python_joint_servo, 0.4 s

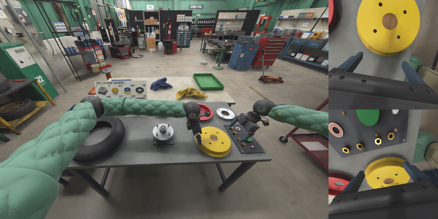R joints 62 87 -76 120 -83 69 -60, 569 -481 875, 0 31 -95, -100 1 0, 110. L joints 77 14 -92 111 -106 72 8, 568 -231 874, 0 -30 -95, -100 0 0, 110. Torso joints 657. Base. Camera 147 -11 1427, 77 -3 -63, -5 -100 0
right.servo_j([1.077, 1.514, -1.321, 2.091, -1.449, 1.203, -1.050])
right.gripper.move(0.110)
left.servo_j([1.350, 0.244, -1.607, 1.943, -1.849, 1.255, 0.136])
left.gripper.move(0.110)
torso.move(0.657)
base.move(0.000, 0.000, 0.000)

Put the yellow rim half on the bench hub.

right.servo_j([1.067, 1.509, -1.327, 2.090, -1.459, 1.189, -1.048])
left.servo_j([1.342, 0.242, -1.613, 1.936, -1.859, 1.248, 0.133])
